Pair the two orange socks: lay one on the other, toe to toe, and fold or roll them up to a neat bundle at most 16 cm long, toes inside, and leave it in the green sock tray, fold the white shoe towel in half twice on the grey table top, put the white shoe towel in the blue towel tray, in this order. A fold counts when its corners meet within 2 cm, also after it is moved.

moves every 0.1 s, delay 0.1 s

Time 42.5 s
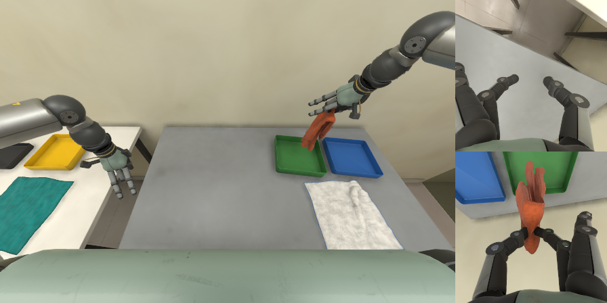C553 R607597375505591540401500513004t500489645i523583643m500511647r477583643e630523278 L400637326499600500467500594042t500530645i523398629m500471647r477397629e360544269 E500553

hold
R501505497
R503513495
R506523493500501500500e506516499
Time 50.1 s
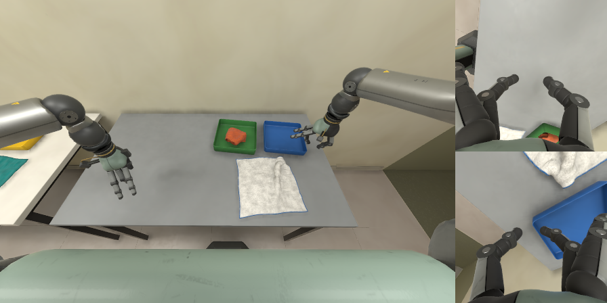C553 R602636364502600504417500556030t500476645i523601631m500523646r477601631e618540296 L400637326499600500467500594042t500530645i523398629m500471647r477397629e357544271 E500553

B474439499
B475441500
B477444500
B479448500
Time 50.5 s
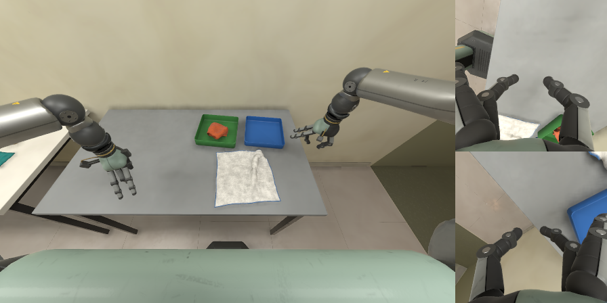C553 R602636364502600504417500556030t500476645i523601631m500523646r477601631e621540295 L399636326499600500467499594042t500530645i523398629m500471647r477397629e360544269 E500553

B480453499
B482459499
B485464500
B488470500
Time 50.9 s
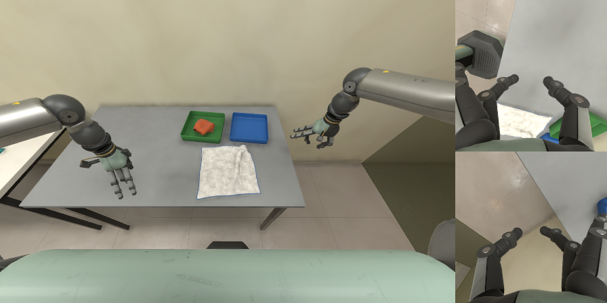C553 R602637364502600504417500556030t500476645i523601631m500523646r477601631e619540296 L399636327499600500467499594042t500530645i523398629m500471647r477397629e358544270 E500553

B490476500
B492483500
B495489500
hold
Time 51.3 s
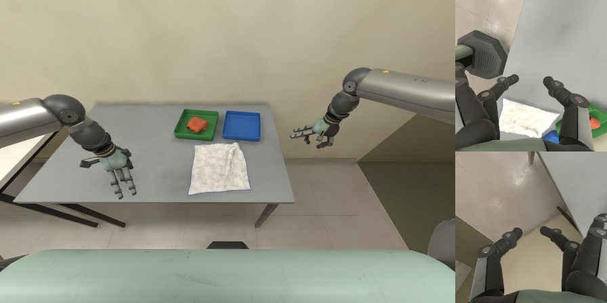C553 R602637364502600504417500556030t500476645i523601631m500523646r477601631e621540295 L399636327499600500467499594042t500530645i523398629m500471647r477397629e359544269 E500553

hold
hold
R493499497500497500500 L502500501t500497500m500504499
R487500494500494500500 L506499504500501500500t500495500m500506499
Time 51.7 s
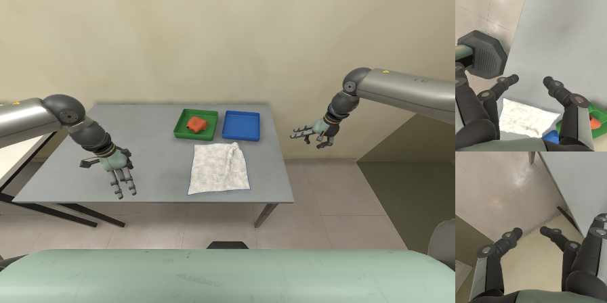C553 R601636364502600504416500555030t500476645i523601631m500523646r477601631e622540295 L400637327500600500467500594041t500530645i523398629m500471647r477397629e361544269 E500553

R477501492501489500500 L511500508500502499500m500506500
R466502490501485501500 L514501512500502499500t500498500m500501500
R460502489501483501500 L516502515501502499500t500492498i500502502m500511497r500502501
R458501489501482500500 L516502517501503499500t500499500i500499500m500501500r500501500
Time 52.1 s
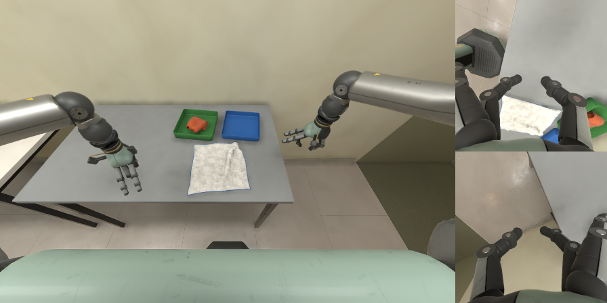C553 R588638360501600506407499537030t500476645i523601631m500523646r477601631e620541296 L405637332501600500470500595030t500525645i523398629m500478646r477398630e364543276 E500553

R457501488500481500500e487496512 L516502516500503499500t500496499i500500501m500506498r500501500
R457502488500481501500e485495513 L517501516500503499500t500501501i500500499m500496502r500498499
R458502489501482501500 L517502515501502499500m500497501r500499500
R458502488501482501500 L516502515501502499500i500499499r500499500
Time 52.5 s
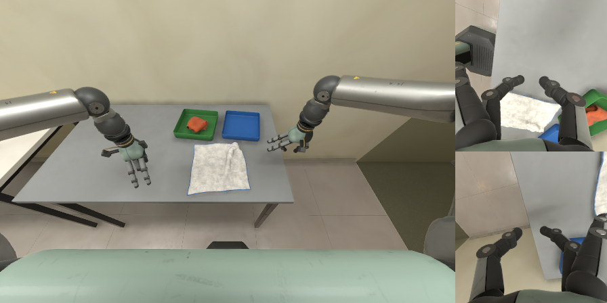C553 R569638356499600506400499509030t500476645i523601631m500523646r477601631e615539301 L413638339502600500474500597027t500524645i523399630m500479646r477397629e369543284 E500553

R458501488501482501500 L516501516500503499500
R458502488501481501500 L517501517500503498500
R458502488500481500500 L517502516501503498500
R458502488500481500500 L517502515501503499500
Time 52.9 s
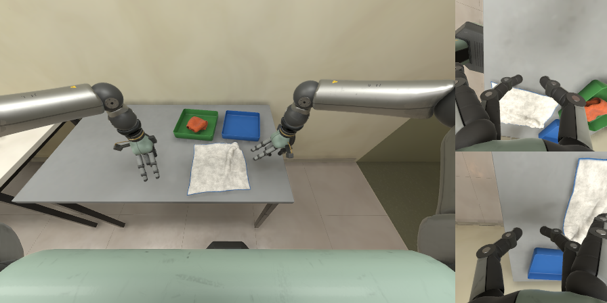C553 R550640351497600507402498481030t500476645i523601631m500523646r477601631e607539307 L420640347504600500478501598029t500524645i523397629m500478646r477398630e374543292 E500553

R458502489501482501500e475498516 L516501515e518497518
R458502488501482501500 L517501516500502499500
R459501488501482501500 L517501516500503499500
R458502488500481501500 L517502516501503499500
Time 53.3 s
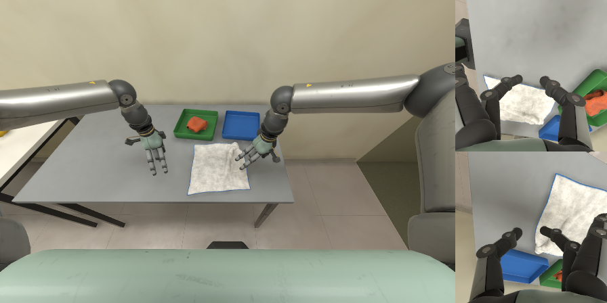C553 R534641347495600507409498458030t500476645i523601631m500523646r477601631e599539312 L426641353505600500481501598029t500524645i523397629m500478646r477398630e380542297 E500553

R458502488500481501500 L517501516501503499500
R458502489501482501500 L517502516501503499500
R457501489501482501500e466498511 L517502516500502499500
R457502488501481501500 L517501515500502499500
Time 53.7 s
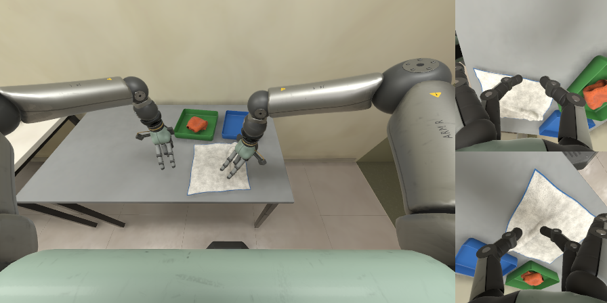C553 R512642342492600505427498431030t500476645i523601631m500523646r477601631e582539318 L434642362507600500486501599029t500524645i523397629m500478646r477398630e389543305 E500553

R459502488501481500500 L517501515501503499500
R458502488501481500500 L517502516501503499500
R458501489501482501500 L517502516501502499500
R458502489501482501500 L517501516500502498500
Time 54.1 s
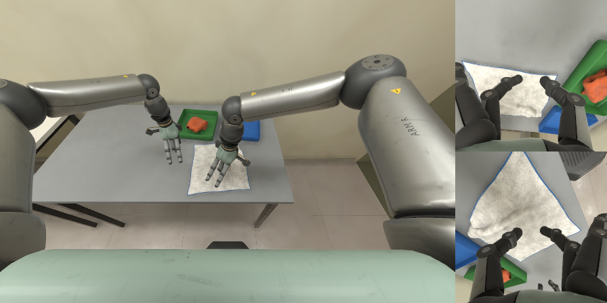C553 R494643338491599504449499414030t500476645i523601631m500523646r477601631e566540321 L441643369509600501489500599029t500524645i523397629m500478646r477398630e397545311 E500553

R459502488501482501500 L517501516500503499500
R459502488501482501500e461499499 L517501515501503499500
R458501488501481501500 L518501515501503499500
R459501489501481501500 L517501515501502499500
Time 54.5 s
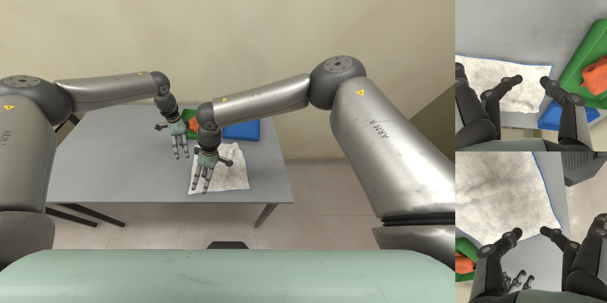C554 R475644333489599502476499403030t500476645i523601631m500523646r477601631e549540321 L449644376511599500494500600029t500524645i523397629m500478646r477398630e406546315 E500553

R461502489500482501500 L517502515500502499500
R463502489500484501500 L516501514500502499500
R472501492501488501500 L512501510501502499500
R482500495501492500500 L508500506
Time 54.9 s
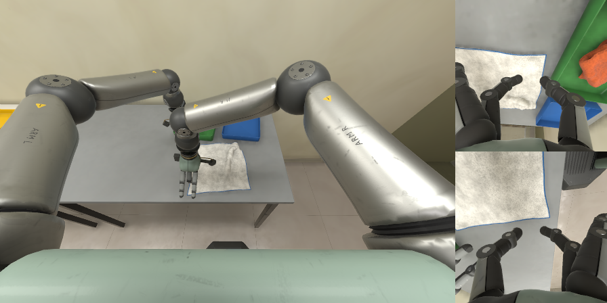C554 R459646329488599500499500400030t500476645i523601631m500523646r477601631e534541318 L455645382513599500497500600029t500524645i523397629m500478646r477398630e416548319 E500553

R492499497 L504499502
hold
R502499499500500501500
hold
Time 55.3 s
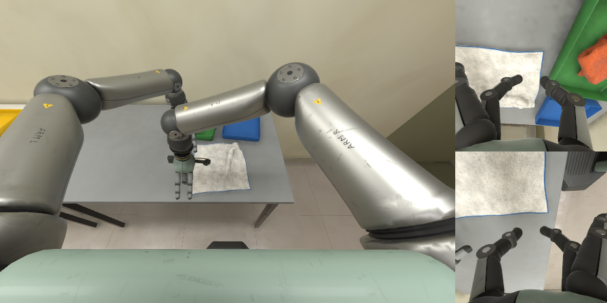C553 R457645329489599500502500400030t500476645i523601631m500523646r477601631e532541317 L456645384513599500497500600029t500524645i523397629m500478646r477398630e417548319 E500553

R502500499 L501500498
R502507498 L502507497
R503514496 L502515496500501501500
R504520496 L503521496
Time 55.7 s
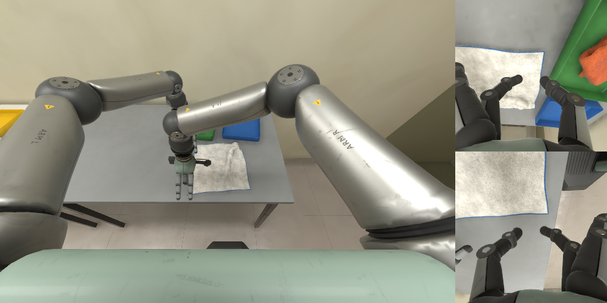C553 R458649328488599499502500400030t500476645i523601631m500523646r477601631e532544318 L456649383512599500498500600029t500524645i523397629m500478646r477398630e418550320 E500553

R504524497 L503524496500500500500
R503526496 L503526496
R502526496 L502527496
R502525496501500501500 L502525497
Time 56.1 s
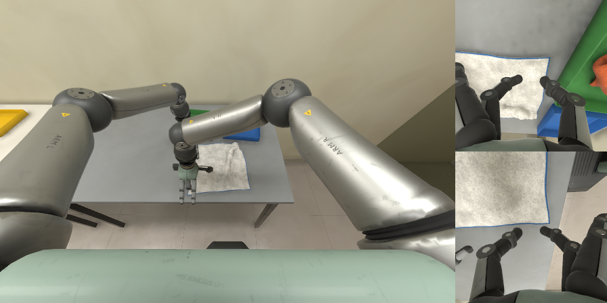C554 R459659327488599499502499400030t500476645i523601631m500523646r477601631e531549318 L457659382512599500498500600029t500524645i523397629m500478646r477398630e419555320 E500553

R502523497 L501519497
R502517498 L501513498
R501511499 L501509498
R500505499 L501506498
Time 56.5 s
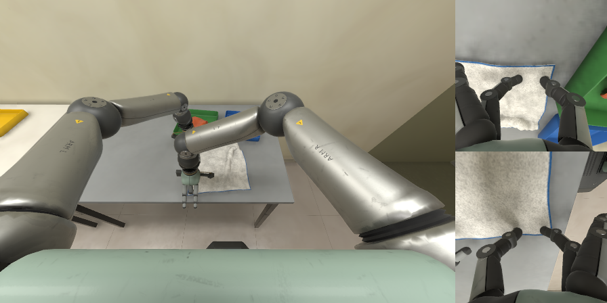C554 R459668327487599500502500400030t500476645i523601631m500523646r477601631e530557317 L457667381512599500498500600029t500524645i523397629m500478646r477398630e421561320 E500553

R500503499 L502503498
R501502499 L502502499
hold
hold
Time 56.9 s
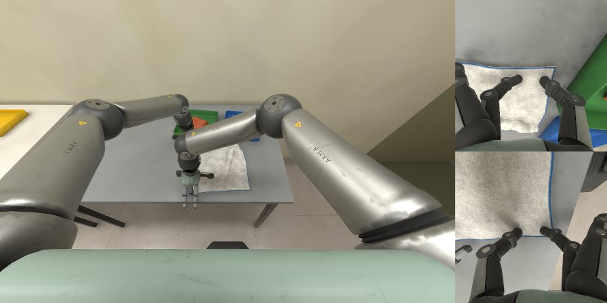C553 R459669327487599501502501400029t500476645i523601631m500523646r477601631e530557317 L457668382512599501498500600029t500524645i523397629m500477646r477398630e422562320 E500553

R501502500t500501500i500502498m500499500r500502498 L501502497t500499500m500501500
R501502501t500504500m500496500 L501502496t500496500m500504500
R501502501 L501501496
R501502501t500504500m500496500 L500501496t500496500m500504500
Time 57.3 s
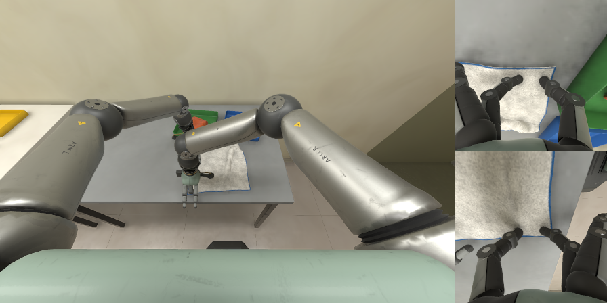C553 R459669328487599501502501400025t500478644i523600631m500521646r477600631e530557317 L457668381512599501498499600024t500522645i523397629m500480646r477398630e421562320 E500553

R501502501t500504500m500496500 L500501496t500496500m500504500
R501502501m500496501 L500501496t500496500m500504500
R501502501t500503501m500496501 L500501496m500504500
R501502501t500503501m500496501 L500501496t500496500m500504500
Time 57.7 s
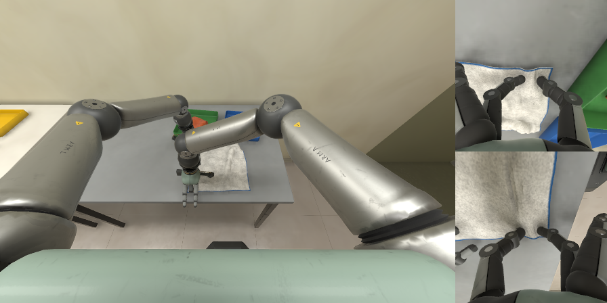C553 R458669329487599500502501400018t500481644i523600631m500517646r477600631e530557317 L457668380512599501498500600016t500518644i523397629m500483646r477398630e420562320 E500553

R501502502t500504500m500495500 L500501496m500504501
Rt500504500m500495500 L500501496t500497501m500504501
R501502501t500504500m500495500 L500501496t500497501m500504501
R501502501t500504500m500495500 L500502496t500496500m500505500
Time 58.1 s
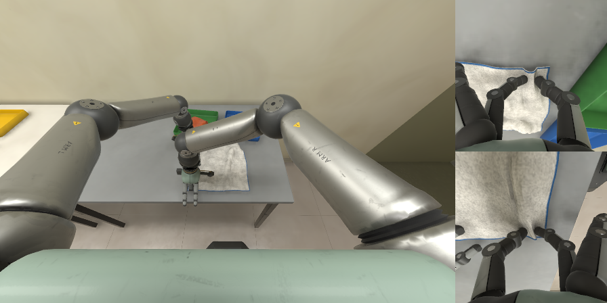C553 R458669330487599500502501400008t500485644i523600631m500511646r477600631e529557317 L457668379512599501498500600009t500514645i523397629m500488647r477398630e419562320 E500553

R501502501t500504500m500495500 L500502496t500495500m500506500
Rt500504500m500495500 Lt500495500m500506500
Rm500496500 Lm500506500
Rt500504500m500495500 Lt500495500m500501499
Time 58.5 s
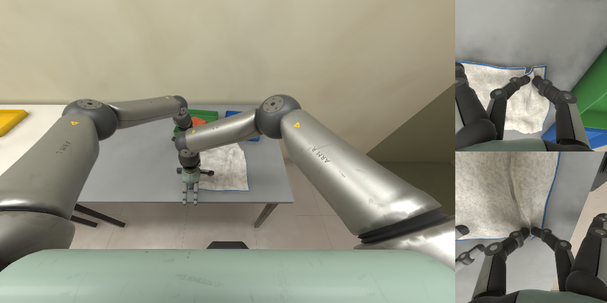C553 R458669330487599501502501400001t500488645i523600631m500507647r477600631e529557317 L457668379512599500498500600001t500511645i523397629m500491648r477398630e418562320 E500553

R502502499m500495500 Lt500495500m500501499
Rt500505500m500494500 Lt500497499m500507498
Rt500501500m500497499 Lt500493496i500504504m500515494r500502501
Rt500507497i500501499m500489495r500501499 Lt500489494i500506505m500522490r500505504
Rt500512495i500498502m500482491r500498502 Lt500487494i500506505m500523489r500507506
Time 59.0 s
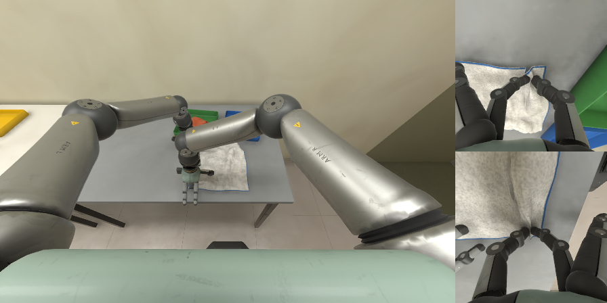C553 R458668330487599500502501400000t500489646i523600631m500506648r477600631e529557317 L457668379512599501498500600000t500509645i523399630m500491647r477401632e418562320 E500553

Rt500515493i500495504m500478488r500495504 L500502498i500506505m500522489r500506504
Ri500493505r500493505 Li500506505r500504503
R502502499i500493505r500493505 L501501498i500507505r500503502
R504497499i500493505r500493505 L503497498i500506504r500505503
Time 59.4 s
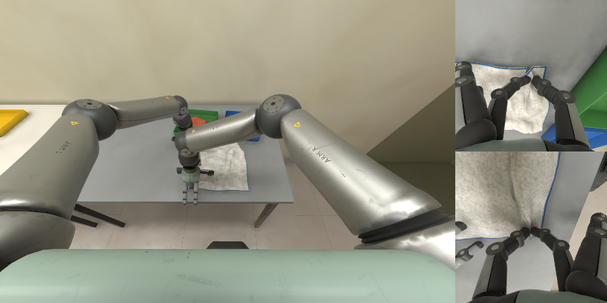C553 R458668330487599500502501400000t500489645i523594636m500506647r477594636e529557317 L457668379512599501498500600000t500509645i523406637m500492647r477408638e418562319 E500553

R507491499i500493504r500493504 L506490498r500503502
R511479499i500494504r500494504 L511479499i500505503r500504502
R516470498t500513494i500495503m500481490r500495503 L515469499i500505503r500504502
R520465499t500509497i500495503m500486494r500495503 L520464498i500505503
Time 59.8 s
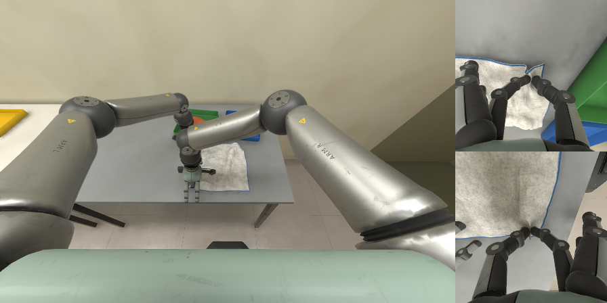C554 R461664330488599500502500400000t500489645i523587641m500506647r477587641e533554318 L460664378512599500498500600000t500509645i523412640m500492647r477412641e419559319 E500553

R524464499500500499500t500507497i500498501m500488495r500498501 L525464497i500504502r500504502
R529465498t500508497i500499500r500499500 L531465497499501499500r500504502
R534465498499500498500t500510496i500499500m500485493r500499500e529471502 L534466497499501498500i500502501r500504502
R537465498499500497500t500511495i500498501m500483492r500498501 L537466497500501498500i500502501r500503501
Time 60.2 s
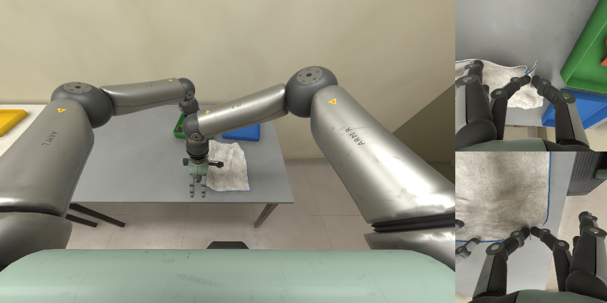C553 R473648330488599500502501400000t500489645i523583643m500506647r477583643e548539321 L472647378513599500498500600000t500509645i523417643m500492647r477418643e423550321 E500553

R538466497500501497500t500512495i500496502m500482491r500496502 L538466496500501498500i500502501r500503501
R538466497500501498500t500513494m500480490 L539465497500500498500r500503501
R538466497500500498500t500515493m500478488 L538466497500500498500i500502501
R538466497500500497500 L539466496500501497500
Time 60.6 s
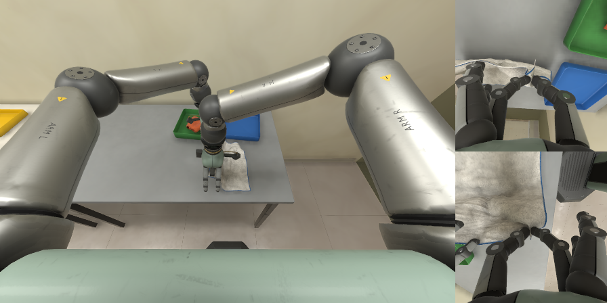C554 R489632329492600500501500400000t500489645i523580645m500506647r477580645e564528319 L489632377516599500499500600000t500509645i523419644m500492647r477422645e432543322 E500553

R537466497500501497500i500499500r500499500 L538467496e529480500
R536466498499501497500 L537466497500500498500e531476498
R535467498i500499500r500499500 L536467497500500498500e532481497
R532470498500500498500 L533470497500501498500e531485496
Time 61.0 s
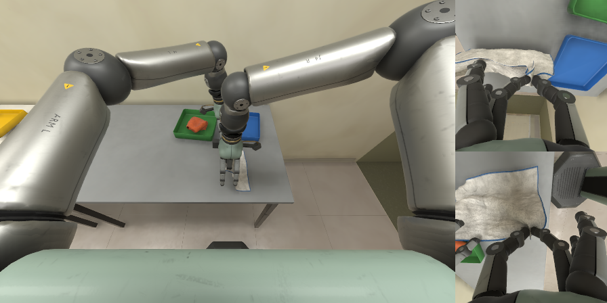C553 R505618328495600500500500400000t500489645i523578645m500506647r477578645e578518314 L505618376520598500500500600000t500509645i523420645m500492647r477422645e443534321 E500553

R530471498500500498500t500513494m500481490 L531472498500501498500e531482494
R529473498500500498500t500511495m500483491 L529473498e531483492
R528474498500500498500t500508497m500488495e520478481 L528473497500500498500
R527474499500500498500i500501500r500501500e516474478 L527474497
